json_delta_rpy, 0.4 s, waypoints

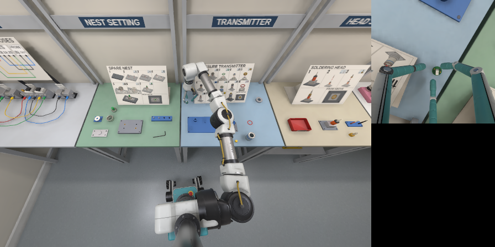R 770 -108 905, -1 0 -100, 19 98 0, 40, tips 0 -26 199, 23 13 200, -23 13 199. Base. Camera 135 -13 1774, 44 -5 -90, -11 -99 0

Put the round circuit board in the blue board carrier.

{"arm": {"position": {"x": 16.7, "y": 16.7, "z": -7.4}, "rotation": {"roll": 0.1, "pitch": -0.8, "yaw": -0.4}, "grip": 0.22, "thumb": {"thumb_x": 0.0, "thumb_y": 0.5, "thumb_z": -0.1}, "index": {"index_x": -0.3, "index_y": -0.2, "index_z": -0.2}, "middle": {"middle_x": -0.1, "middle_y": 0.0, "middle_z": 0.0}}, "base": {"forward": 0.0, "left": -0.1, "turn_left": 0.0}}
